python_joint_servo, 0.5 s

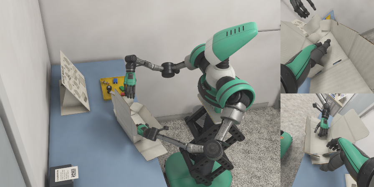R joints 42 33 -13 93 75 -100 -48, 496 -207 1010, -2 3 -100, 24 97 3, 73, tips 15 3 124, 21 91 125, 4 91 125, -13 91 121, -27 90 108. L joints 46 38 -60 90 89 -46 -46, 481 33 845, 5 -22 -97, -27 94 -23, 0, tips 64 -95 80, 23 -80 105, 5 -84 111, -13 -78 106, -32 -69 91. Torso joints 302. Base. Camera 815 1210 2150, -20 -76 -62, -97 23 3
right.servo_j([0.730, 0.570, -0.228, 1.623, 1.313, -1.752, -0.831])
right.gripper.move(0.073)
right.move_thumb(0.015, 0.003, 0.124)
right.move_index(0.021, 0.091, 0.125)
right.move_middle(0.004, 0.091, 0.125)
right.move_ring(-0.013, 0.091, 0.121)
right.move_little(-0.027, 0.090, 0.108)
left.servo_j([0.804, 0.670, -1.056, 1.563, 1.557, -0.803, -0.811])
left.gripper.move(0.000)
left.move_thumb(0.064, -0.095, 0.080)
left.move_index(0.023, -0.080, 0.105)
left.move_middle(0.005, -0.084, 0.111)
left.move_ring(-0.013, -0.078, 0.106)
left.move_little(-0.032, -0.069, 0.091)
torso.move(0.302)
base.move(0.000, 0.000, 0.000)

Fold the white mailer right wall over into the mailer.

right.servo_j([0.475, 0.627, 0.117, 1.462, 1.534, -1.636, -0.986])
right.gripper.move(0.078)
right.move_thumb(0.015, 0.000, 0.124)
right.move_index(0.021, 0.094, 0.125)
right.move_middle(0.004, 0.094, 0.125)
right.move_ring(-0.013, 0.094, 0.121)
right.move_little(-0.027, 0.093, 0.107)
left.servo_j([0.805, 0.659, -1.061, 1.530, 1.563, -0.817, -0.817])
left.move_middle(0.004, -0.081, 0.113)
